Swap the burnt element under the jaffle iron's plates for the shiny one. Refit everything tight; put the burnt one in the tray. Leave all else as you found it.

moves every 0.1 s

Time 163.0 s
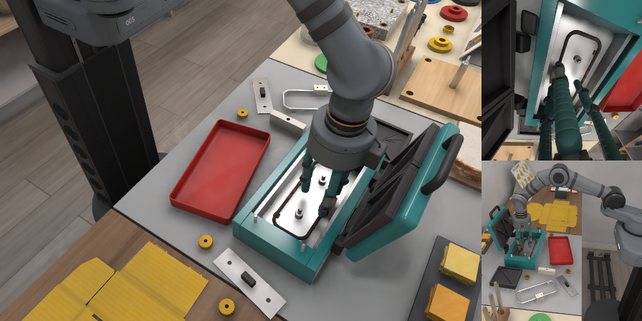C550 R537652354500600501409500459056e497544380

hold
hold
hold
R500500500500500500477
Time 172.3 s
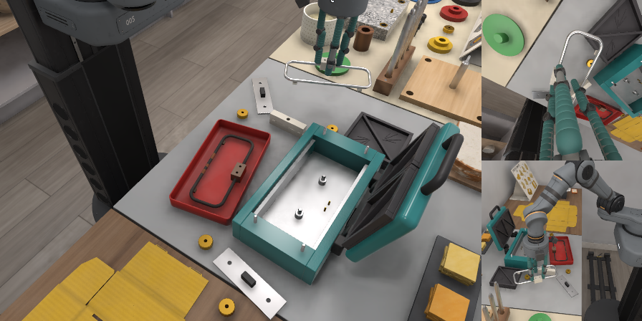C550 R550631433500600500573500431042e503522430

R493493451500534500500
R493499447500537500500
R493500447500537500500
R493500447500537500500
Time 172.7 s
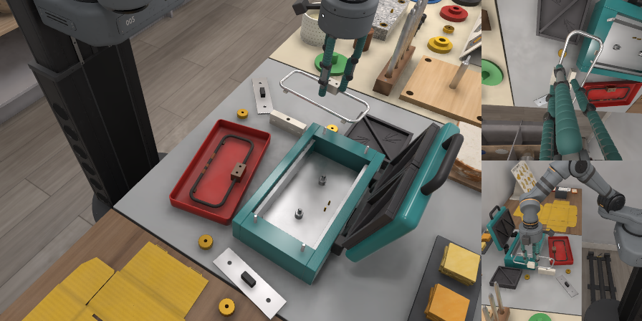C550 R546630410500600500525500403042e499521417

R493500447500538500500
R493500447499538500500
R493500447499538500500
R493500447499537500500e493509470
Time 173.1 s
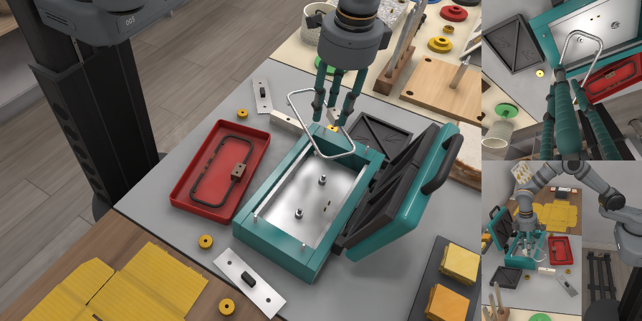C550 R542630387500600500468500405042e497522404

R493500446500537500500
R493499446500538500500
R493500448499537500500
R494502451499535500500
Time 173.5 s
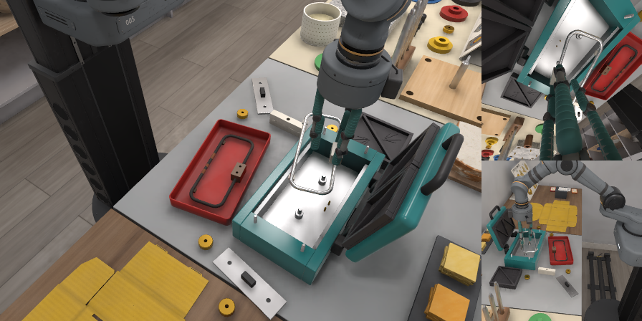C550 R538631364500600501422500437042e494527390

R494505456499531500500
R496513471499520500500
R499521487499509500500
R501525497499503500500
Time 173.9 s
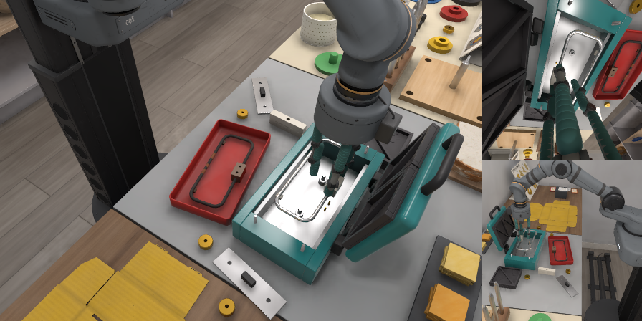C550 R537637354499600500408500460042e495534383

R501526500
R500525500
R499522500
R499513501
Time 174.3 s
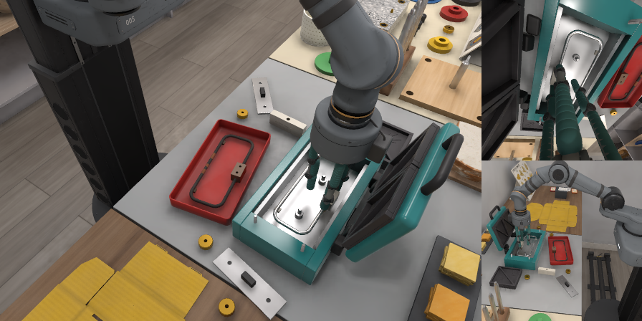C550 R537648353499600500408499460042e497540381

hold
hold
hold
R500502500
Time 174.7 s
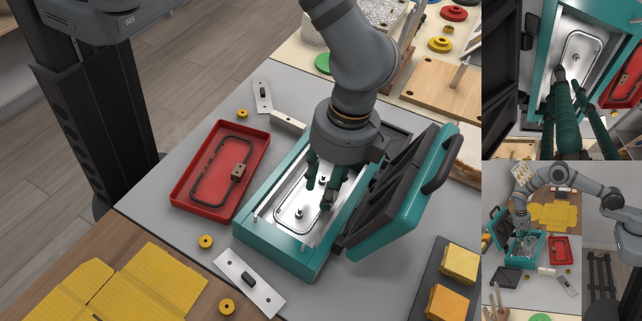C550 R537648354500600500409500460042e497540381

R500504500
R501506500
R501506500
hold
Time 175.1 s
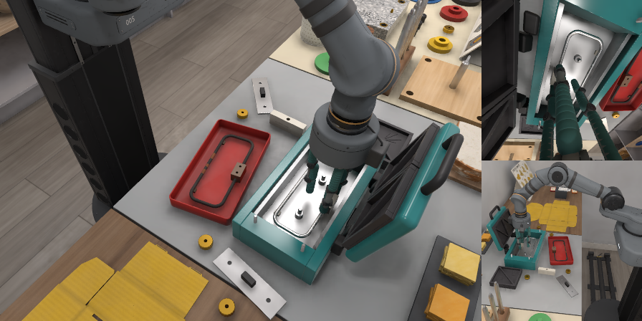C550 R537651354500600500408500460042e498542381

hold
hold
R499504500
R499508500
R500506500
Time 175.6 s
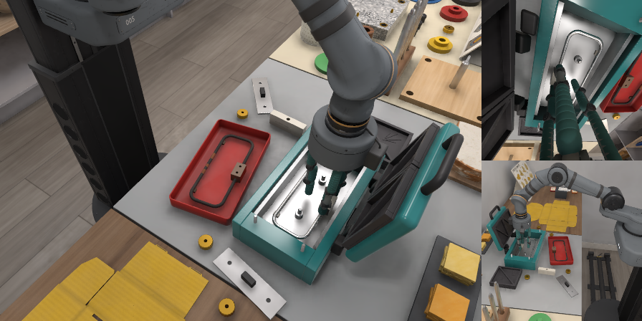C550 R537652354500600500409500460042e498543380

hold
hold
R500501500500500500514
hold
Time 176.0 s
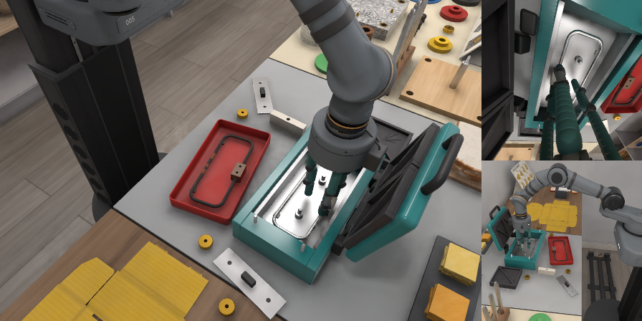C550 R537653354500600500409500460046e498543380

hold
hold
hold
hold
R500495500
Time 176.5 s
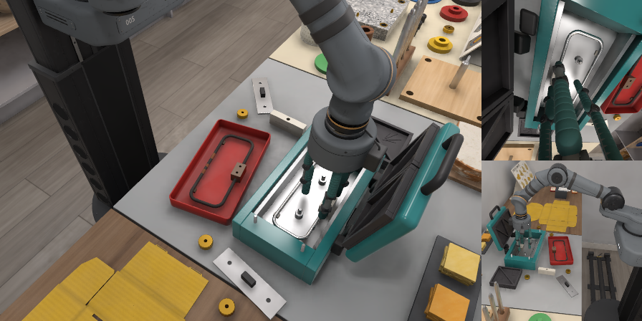C550 R537653354500600500409500460056e498543380

R500486500500498500500
R500473500500492500500
R500461500500484500500
R498462510500477500497
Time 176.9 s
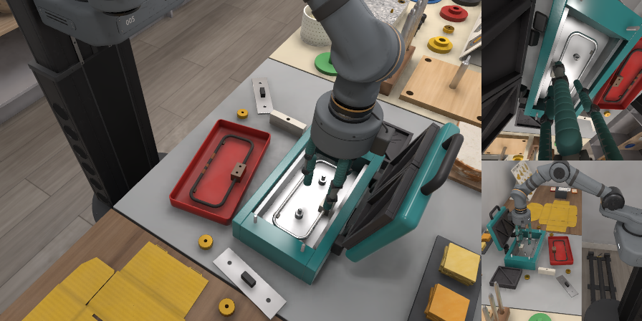C550 R537642354500600500414500449056e496536382

R494473528500472500500
R492485542500470500495
R491494549500472501500
R490499552501473501500
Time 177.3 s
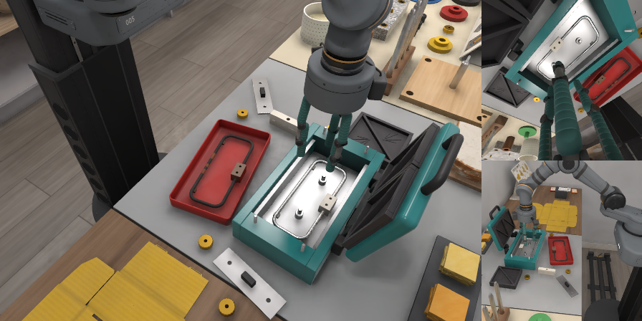C550 R534634370501600499443499418056e492525392

R490501552501474501500
R490500552501474501493e493489526
R490500552501473501500
R489500552501473500497
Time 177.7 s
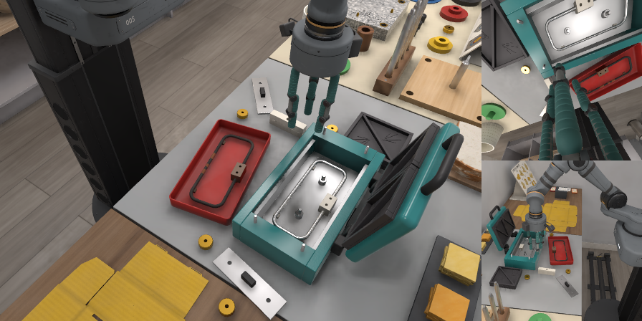C550 R530634392500600499480499402048e490519403

R490500552501474500500
R491508544501474501500
R494523531501473501500
R497532517501475501500
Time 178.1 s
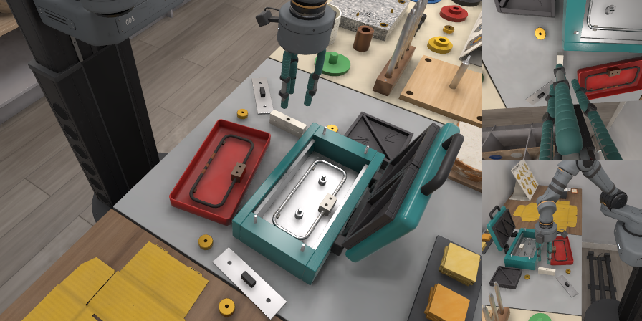C550 R527638411500600499521499402045e491518414

R499531506501481500500
R500522501501488500500
hold
R500502500
